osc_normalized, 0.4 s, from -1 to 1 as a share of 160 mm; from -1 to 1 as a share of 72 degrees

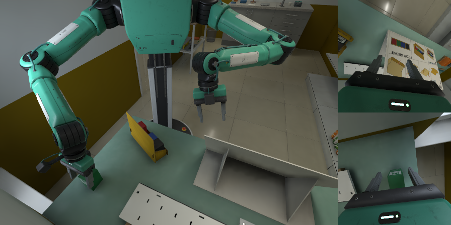R 725 -317 81, 20 -12 -97, -50 -86 0, 76. L 593 184 229, 28 18 -94, 23 94 25, 71. Base. Camera 1039 -8 672, -74 5 -67, 7 100 -1

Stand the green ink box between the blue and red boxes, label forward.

[0.007, -0.004, -0.037, 0.000, 0.000, 0.000, -0.39, 0.000, 0.000, 0.000, 0.000, 0.000, 0.000, -0.29, 0.000, 0.000, 0.000]
